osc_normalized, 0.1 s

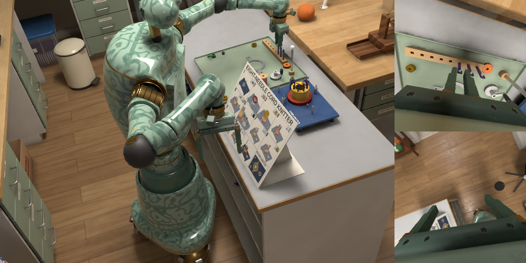R 345 -399 283, 10 -41 -91, -96 -26 1, 110. L 534 542 90, -1 0 -100, 45 -89 -1, 17. Base. Camera 512 -1316 1241, -18 71 -68, 98 13 -12

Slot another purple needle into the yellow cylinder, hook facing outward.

[0.000, 0.000, 0.000, 0.000, 0.000, 0.000, -1.00, 0.000, 0.001, -0.007, 0.000, 0.000, 0.000, 0.69, 0.000, 0.000, 0.000]
